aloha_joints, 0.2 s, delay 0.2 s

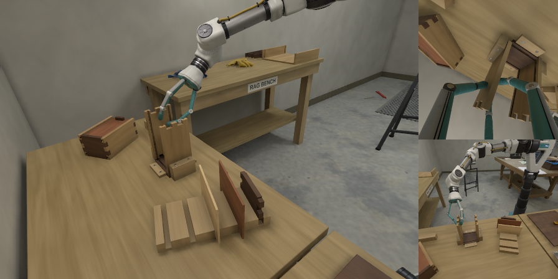R joints 62 81 -82 61 139 -35 -149, 594 -736 951, 74 14 -66, -17 99 2, 21, tips 0 -7 198, 18 13 200, -19 12 198. Torso joints 455. Base. Camera 773 -11 1266, -37 -79 -49, -89 46 -6
[1.089, 1.408, -1.427, 1.058, 2.430, -0.610, -2.605, 0.12, 0.000, -0.007, 0.198, 0.018, 0.013, 0.200, -0.019, 0.012, 0.198, 0.455, 0.000, 0.000, 0.000]

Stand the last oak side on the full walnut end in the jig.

[1.065, 1.394, -1.417, 1.033, 2.458, -0.609, -2.637, 0.04, 0.000, 0.013, 0.190, 0.014, -0.001, 0.196, -0.013, -0.002, 0.195, 0.455, 0.000, 0.000, 0.000]
